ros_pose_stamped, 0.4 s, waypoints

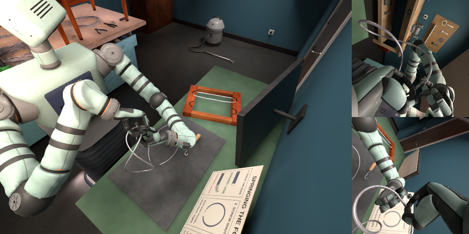R 462 8 388, 46 -15 -88, 49 87 11, 0, tips 15 31 93, 16 42 92, 6 37 55. L 436 19 380, -48 -21 85, 45 77 45, 0, tips 15 -32 91, 16 -42 92, 6 -38 53. Base. Camera 725 -188 834, -37 54 -76, 82 57 1
right_pose: {position: {x: 0.4623, y: 0.0075, z: 0.3884}, orientation: {x: 0.259, y: 0.933, z: -0.009, w: 0.249}}
right_gripper: {position: 0.0000}
right_thumb: {thumb_x: 0.0151, thumb_y: 0.0309, thumb_z: 0.0926}
right_index: {index_x: 0.0159, index_y: 0.0422, index_z: 0.0923}
right_middle: {middle_x: 0.0057, middle_y: 0.0368, middle_z: 0.0553}
left_pose: {position: {x: 0.4360, y: 0.0193, z: 0.3797}, orientation: {x: 0.181, y: -0.206, z: -0.286, w: 0.918}}
left_gripper: {position: 0.0000}
left_thumb: {thumb_x: 0.0149, thumb_y: -0.0322, thumb_z: 0.0909}
left_index: {index_x: 0.0161, index_y: -0.0419, index_z: 0.0919}
left_middle: {middle_x: 0.0058, middle_y: -0.0380, middle_z: 0.0526}
base: {forward: 0.0000, left: 0.0000, turn_left: 0.000}

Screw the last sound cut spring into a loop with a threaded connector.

right_pose: {position: {x: 0.4616, y: 0.0074, z: 0.3882}, orientation: {x: 0.258, y: 0.934, z: -0.011, w: 0.249}}
right_thumb: {thumb_x: 0.0171, thumb_y: 0.0539, thumb_z: 0.0736}
right_index: {index_x: 0.0210, index_y: 0.0232, index_z: 0.0763}
right_middle: {middle_x: 0.0057, middle_y: 0.0378, middle_z: 0.0543}
left_pose: {position: {x: 0.4378, y: 0.0198, z: 0.3784}, orientation: {x: 0.175, y: -0.261, z: -0.294, w: 0.903}}
left_thumb: {thumb_x: 0.0207, thumb_y: -0.0549, thumb_z: 0.0686}
left_index: {index_x: 0.0201, index_y: -0.0248, index_z: 0.0797}
left_middle: {middle_x: 0.0058, middle_y: -0.0380, middle_z: 0.0527}
base: {forward: 0.0000, left: 0.0001, turn_left: 0.000}
